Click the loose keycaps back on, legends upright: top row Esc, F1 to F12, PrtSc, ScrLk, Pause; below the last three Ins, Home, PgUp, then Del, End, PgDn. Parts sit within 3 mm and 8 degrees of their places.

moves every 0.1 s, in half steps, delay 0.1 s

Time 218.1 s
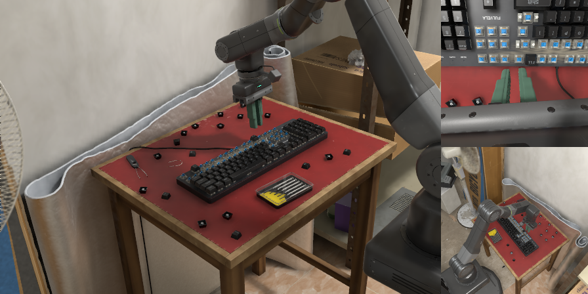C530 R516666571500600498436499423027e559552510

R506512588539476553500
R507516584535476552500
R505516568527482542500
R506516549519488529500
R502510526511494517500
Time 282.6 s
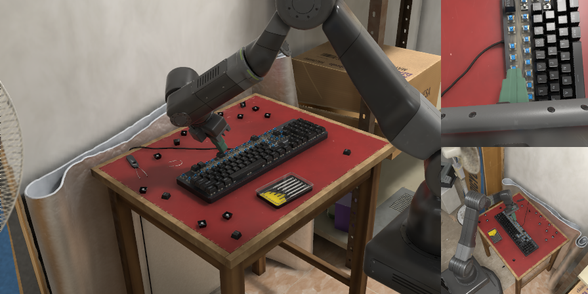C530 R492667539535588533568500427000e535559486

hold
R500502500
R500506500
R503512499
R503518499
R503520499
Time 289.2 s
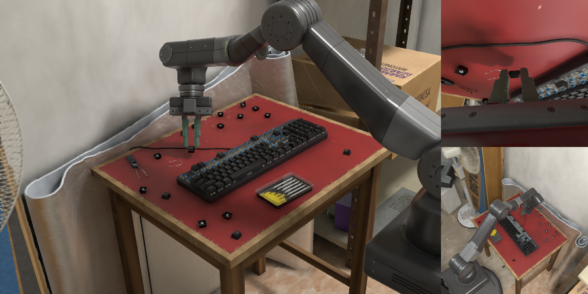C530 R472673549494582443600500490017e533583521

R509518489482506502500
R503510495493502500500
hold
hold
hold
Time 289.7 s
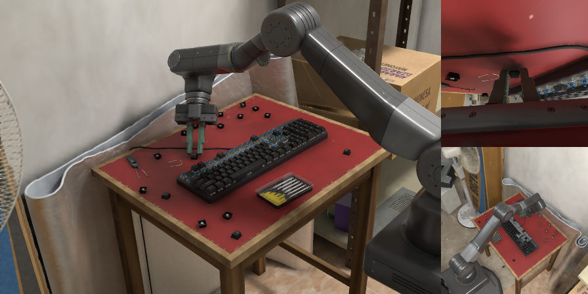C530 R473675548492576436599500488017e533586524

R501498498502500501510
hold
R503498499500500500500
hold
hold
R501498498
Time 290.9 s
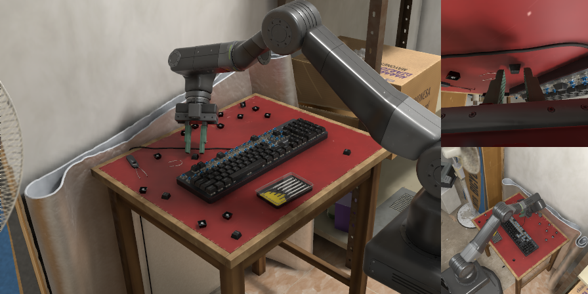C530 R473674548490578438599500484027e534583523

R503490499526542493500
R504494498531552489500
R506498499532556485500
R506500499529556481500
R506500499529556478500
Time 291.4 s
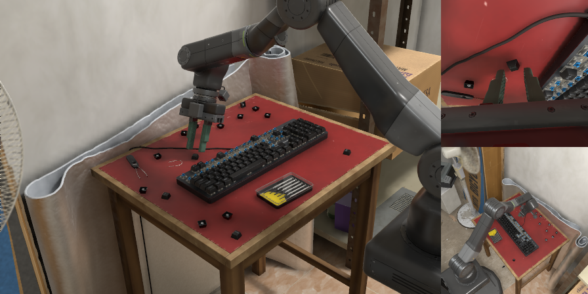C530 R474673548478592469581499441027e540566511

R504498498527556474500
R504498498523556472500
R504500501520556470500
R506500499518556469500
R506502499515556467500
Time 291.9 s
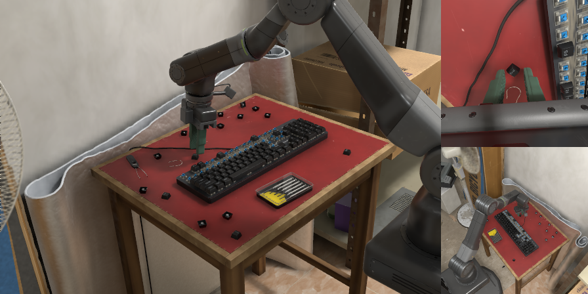C530 R475673548495600497541499409027e537563500

R504502498510558466500
R504500501507558464500
R506500499503556463500
R506504499498552467500
R506506499497544472500
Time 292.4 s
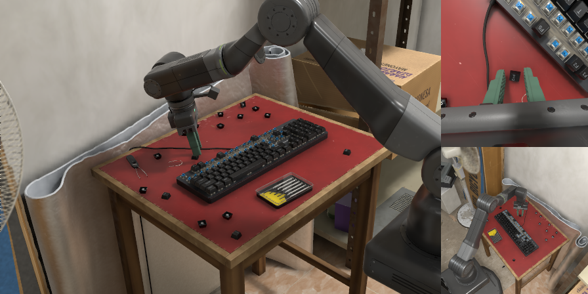C530 R475673548524597499495500400027e529571500

R504510501498530482500
R503510499498514492500
R503506499
hold
hold
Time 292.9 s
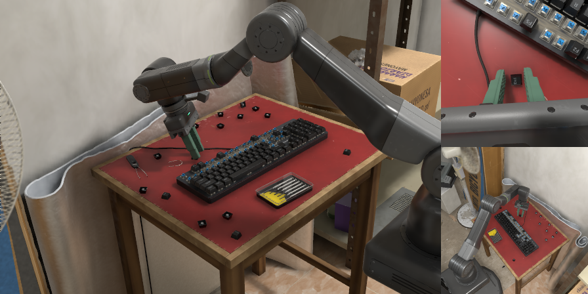C530 R476676548534594492477500403027e523580503

R501498498
R499498497
R499498497
hold
hold
R503498499500500500485
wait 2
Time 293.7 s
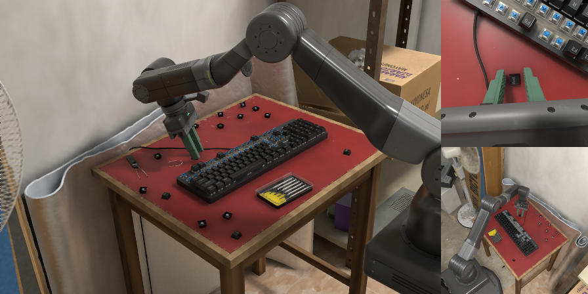C530 R475676547534594492477500403027e523581503

hold
hold
R503492499
R504484501500498500500
R519474503500492500500
R539464509500482500500
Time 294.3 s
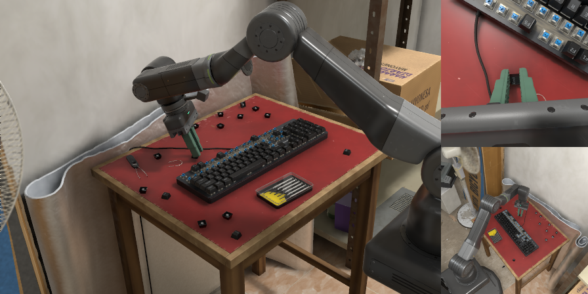C530 R476674547535594492478500402014e525578503

R572456519500466500500
R599456525502454501500
R615462529502446501500
R620470532500444500500
R620480532500444500500
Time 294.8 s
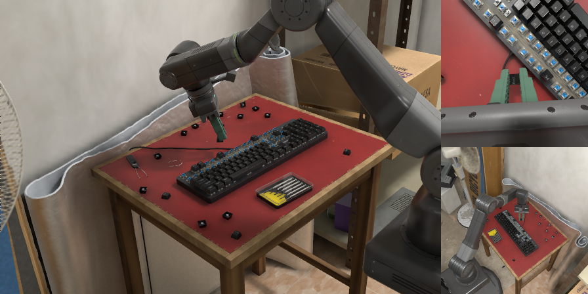C530 R499664553534594506516500401014e542558500

R620488532500444500500
R619498531501444498500
R611510528501446498500
R583520519501460498500
R553522511502476501500
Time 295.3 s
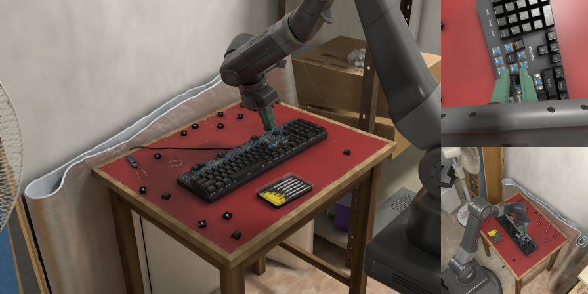C530 R529663562528594521561500421014e559546499

R524514507502488501500
hold
hold
hold
hold
R501504498
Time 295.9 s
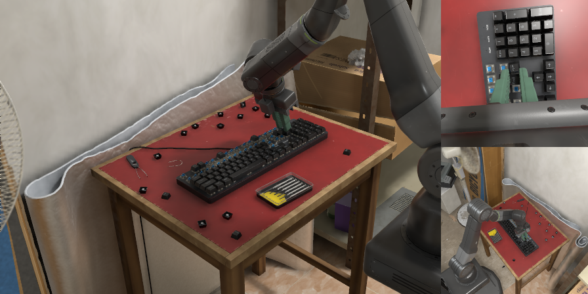C530 R534666563526594524567500426014e560546499

R501512498
R501514498
R501510498
hold
R503502499
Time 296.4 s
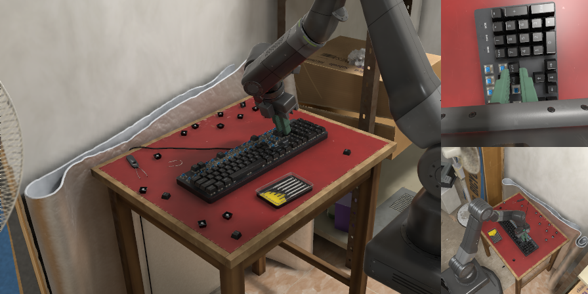C530 R534669563526594524567500426014e559547500

hold
hold
hold
R500498500500500500503
hold
hold
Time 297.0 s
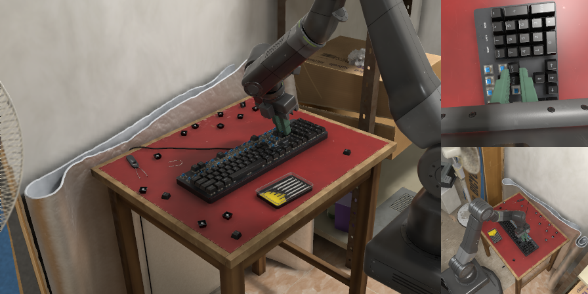C530 R534669563526594524567500426014e559547500

R501496498
R501494498
R501492498
R501492498
hold
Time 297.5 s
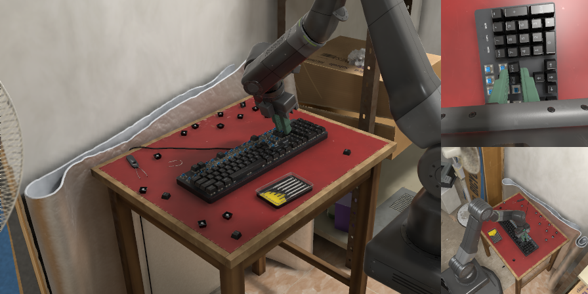C530 R534668563526594524567500426017e559547500

R501496498
hold
hold
R503498499500500500483
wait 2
R500500500
hold
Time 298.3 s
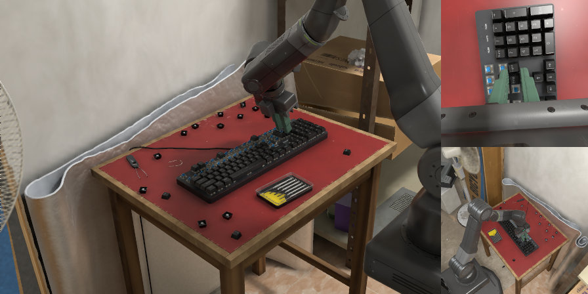C530 R534667563526594524567500426003e560547500

hold
hold
R501504498
R501510498
R501516498
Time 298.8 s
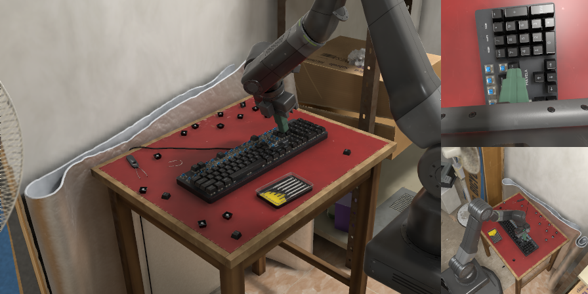C530 R534668563526594524567500426000e559547500

R501520498
R501520498
R501520498
R503512499
R503500499
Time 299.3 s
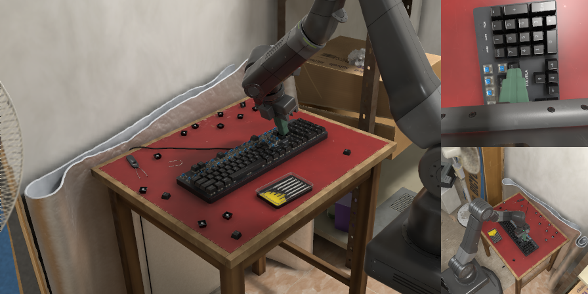C530 R534670563526593524567501426000e558548501

R503490499
R501480498
R501482498
hold
hold
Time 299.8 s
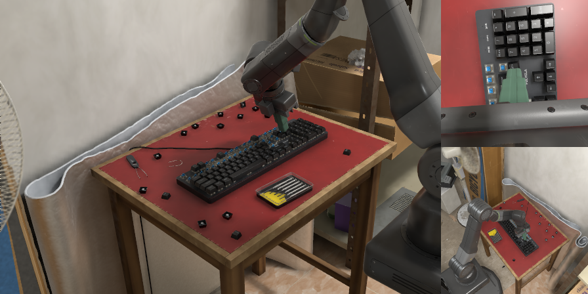C530 R534667563526594524567500426000e560546499

hold
R499490512494510506527
R497484527488520514500
R493484543485534523500
R491486554482544531500
R490490563480550537500
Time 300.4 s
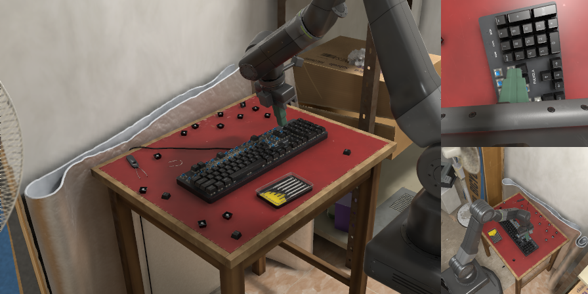C530 R533664570517598511552500415010e563548506

R491494564483550539500
R490498563488550540500
R490502563492550541500
R490508563497552541500
R490510563500552543500
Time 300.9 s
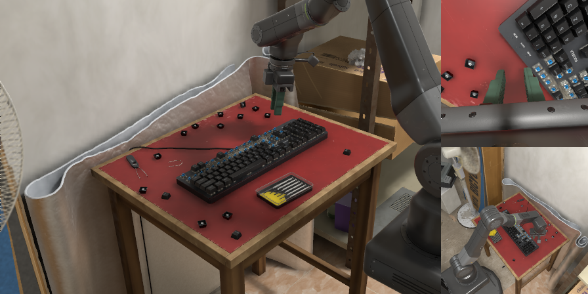C530 R530664587482598499508500400027e570552519

R490514563503550543500
R492518559508548539500
R493522546509538530500
R496520531507526522500
R499512516504514512500
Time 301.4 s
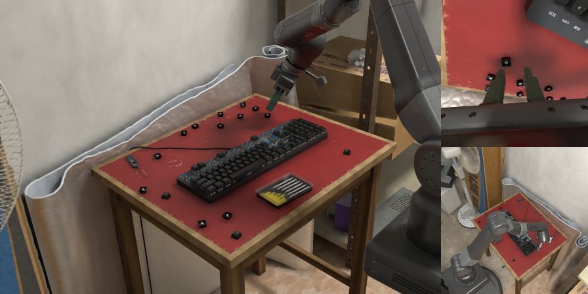C530 R527670602453587516467500406027e574555526

R501502503502506504500
R499498497
R499498497
hold
hold
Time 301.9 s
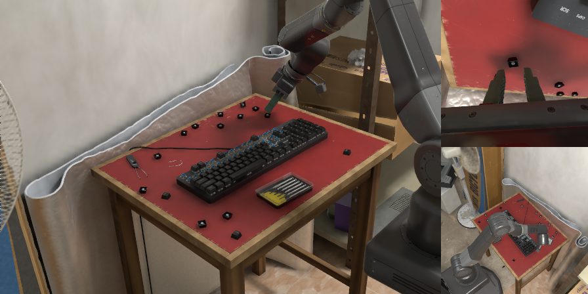C530 R527671603451585520463500407027e574555527

R499500497
R498500496
hold
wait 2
R501510498500492500500
R501522498500486500500
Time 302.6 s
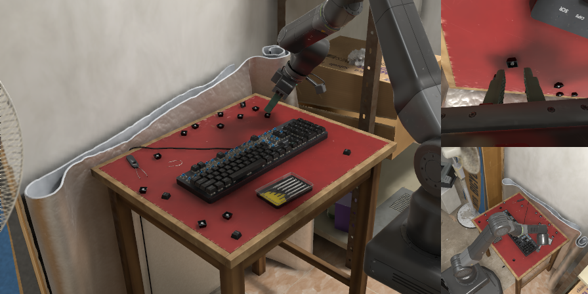C530 R527671603450585518465500406027e574556527

R500526500500486500500
R500520500502488501500
hold
R501502498500498500500
hold
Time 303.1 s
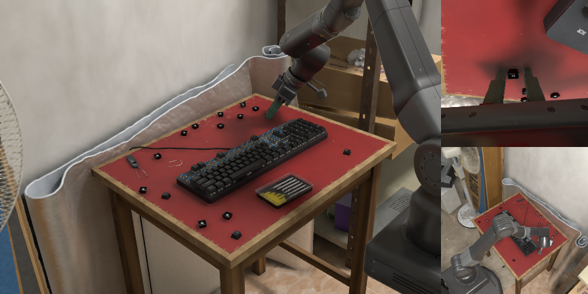C530 R527676603449585514473500404027e574559531

hold
R501498498500500500488
hold
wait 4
R499498497
R499494497498498492500
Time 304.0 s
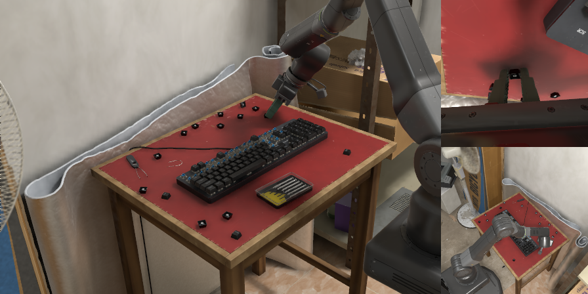C530 R527676603449585514473500404017e574559531

R498488496496494481500
R493488493491488463500
R491490492488484446500
R490494493489482437500
R493496493491482434500
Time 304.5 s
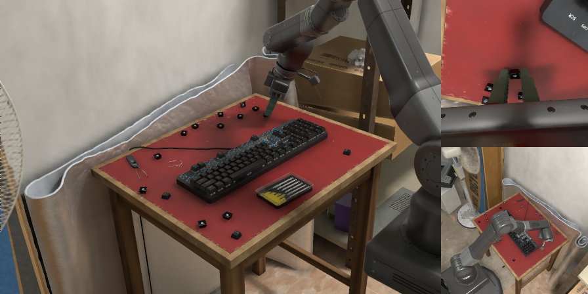C530 R525674602477597504482500402017e563563529

R493496493492482432500
R491498492494482433500
R491500492497482433500
R494502491498482434500
R496508492501484441500
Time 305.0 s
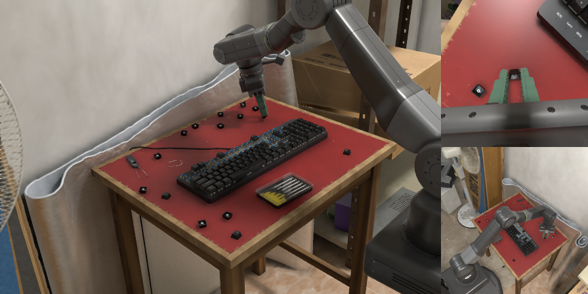C530 R523673601537593500499500400017e543580531

R496512492502486451500
R498512496500490467500
R501510498
R503510499499498497500
hold
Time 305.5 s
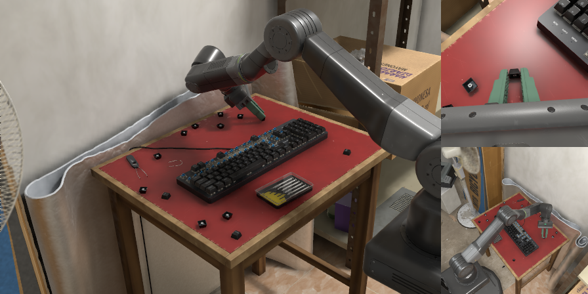C530 R522675600564576505507500400017e535591531

hold
hold
R500498500500500500500
hold
hold
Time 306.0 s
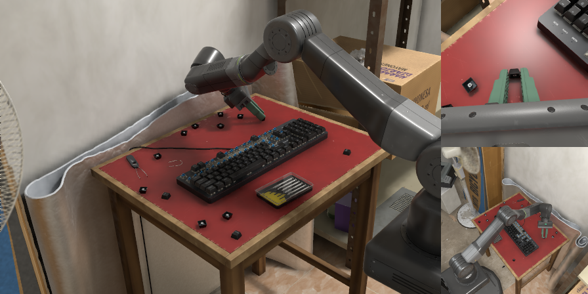C530 R521675600565575506508501400017e534592531

R504500498
hold
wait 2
R501498498500500500510
hold
hold
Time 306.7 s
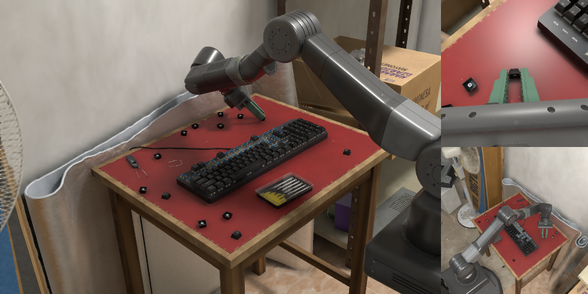C530 R522675600565576505508500400017e534592531

hold
hold
hold
R503500499500500507500
R503500499497500522500
R506498499495500540500
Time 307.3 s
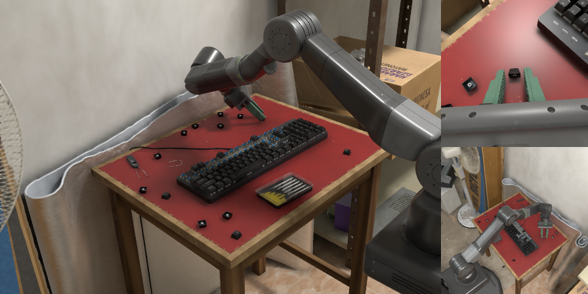C530 R522675600562578505508500400027e536588530

R504494498496500557500
R501492498495502569500
R499492497495502573500
R501496498495502573500
R501496498496500572500
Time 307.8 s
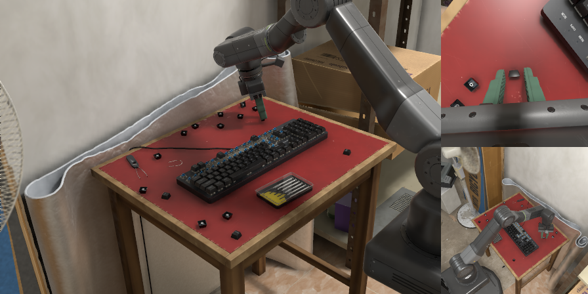C530 R522675599510599500507500400027e556567529

R500498500496500572500
R500500500495502573500
R502502501495502566500
R503504499497500548500
R499506497499500531500
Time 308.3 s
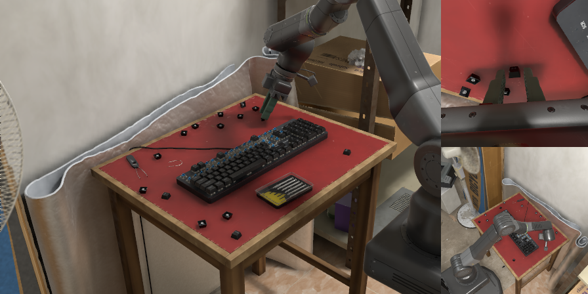C530 R523675600450587497506500400027e572563534

R498504496500500514500
R499500497499500504500
hold
hold
R501498498500500500488
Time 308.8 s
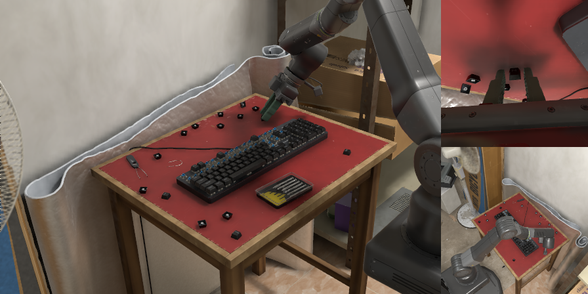C530 R522676600442581496506500400027e574563536

hold
hold
hold
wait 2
R499498497501500496500
R499492494501500488500
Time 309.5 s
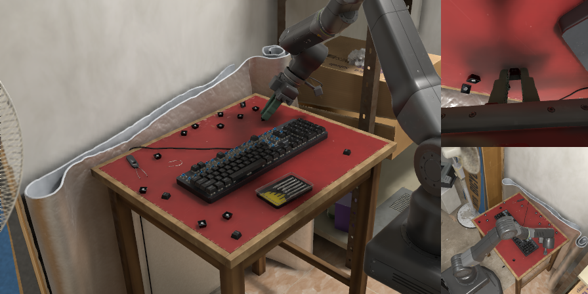C530 R523676600442581496506500400017e574563535

R499488490501500474500
R503488485502500453500
R503492481505498438500
R502494479505498431500
R503496481505500427500
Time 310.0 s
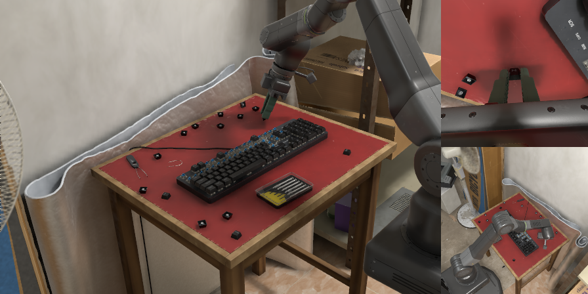C530 R523674597476597498507499400017e563562528

R503498481505500427500
R506500480507500428500
R506502480507500428500
R505504482504500428500
R505506482504500433500
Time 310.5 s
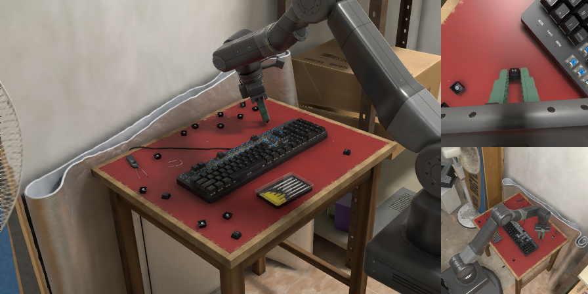C530 R524673592535594503507500400017e547571525

R506508484503500445500
R505510489503500463500
R503510495501500481500
R502504497
hold
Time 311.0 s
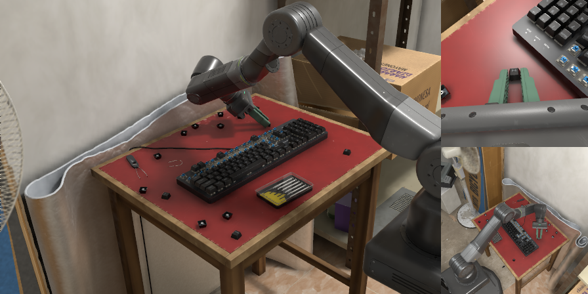C530 R524676589571571505507500400017e533587526

hold
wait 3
R503500499
hold
hold
R502498501
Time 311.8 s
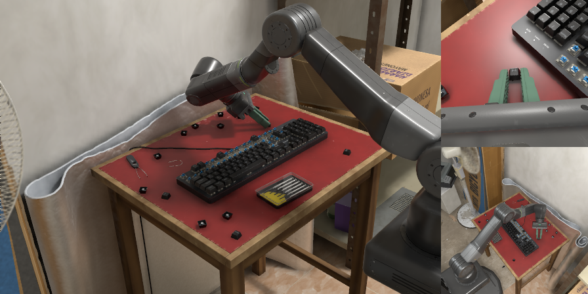C530 R524676589570571505507500400017e533587526

hold
R503498499500500500510
hold
hold
hold
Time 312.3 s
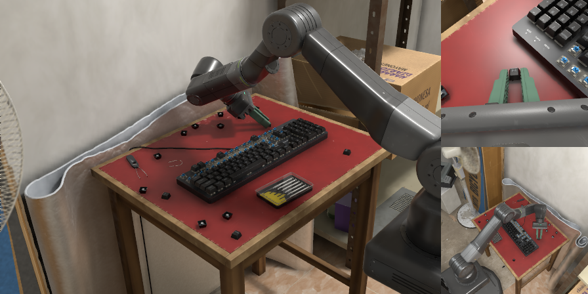C530 R525676590570571505507500400027e534587526

hold
hold
hold
hold
R503500499499500512500
R507500500499502526500
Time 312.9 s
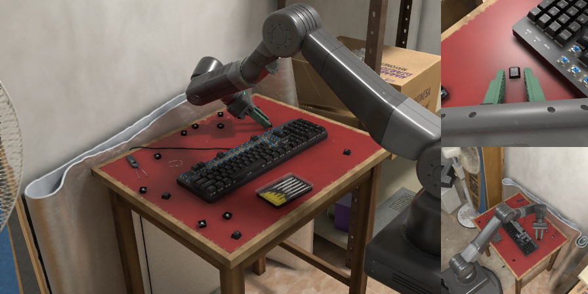C530 R525676590568573504507500400027e534586526

R514498500500502540500
R517498499497502551500
R516496498496502545500
R510498499498500532500
R504500501499500516500
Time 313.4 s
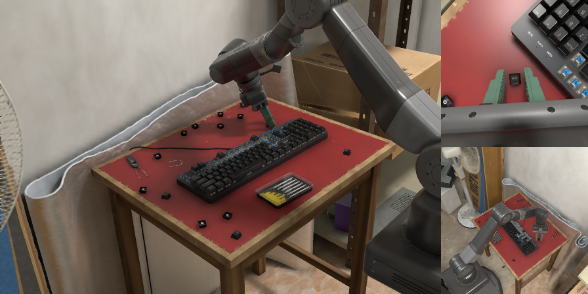C530 R528676590538593502506500400027e547570524

hold
R501498498
hold
R501498498502500501485
hold
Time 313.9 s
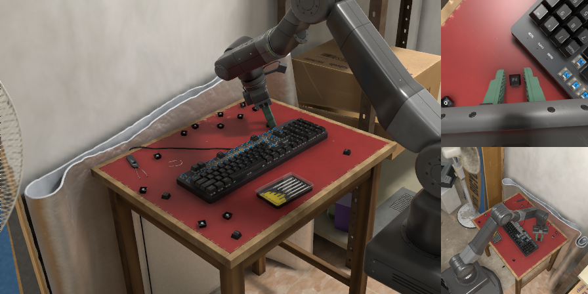C530 R528676590535593502505500400027e548569524

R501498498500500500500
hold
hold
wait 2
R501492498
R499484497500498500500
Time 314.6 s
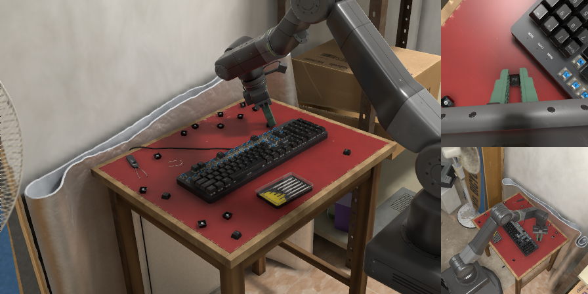C530 R528676590535594502505500400015e548569524

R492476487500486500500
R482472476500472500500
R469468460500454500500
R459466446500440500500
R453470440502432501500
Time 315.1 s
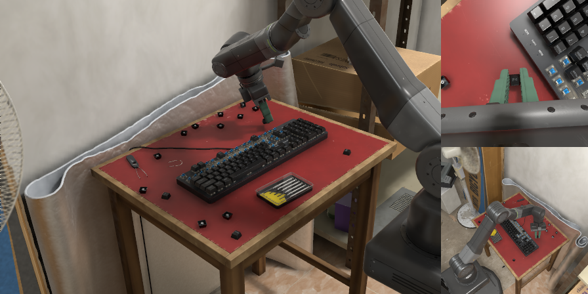C530 R523669584534594511531500405016e549561514

R453476440502432501500
R455480441500432500500
R455484441500432500500
R455486441500432500500
R455488441500432500500
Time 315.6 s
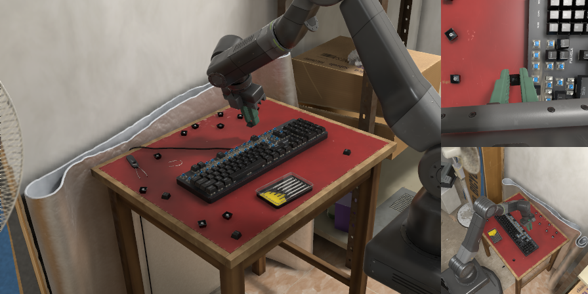C530 R510664568521593529581500442015e550552499

R454490443500432500500
R454492443499432502500
R455494441499432502500
R455494441499432502500
R454498443500432500500
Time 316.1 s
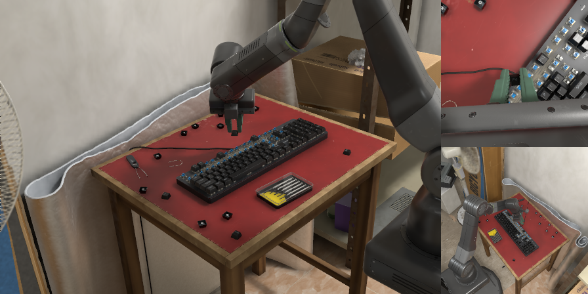C530 R498662552500594535600500502015e553546489

R454502443502432501500
R455508441499432502500
R457514445499436502500
R467518459499450502500
R480520472500468500500
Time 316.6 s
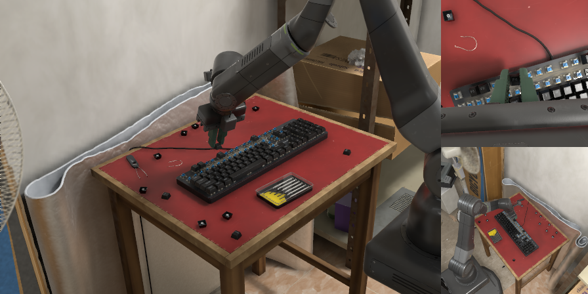C530 R485664537479593529581500559015e553546484

R491512484500484500500
R499504494
hold
hold
hold
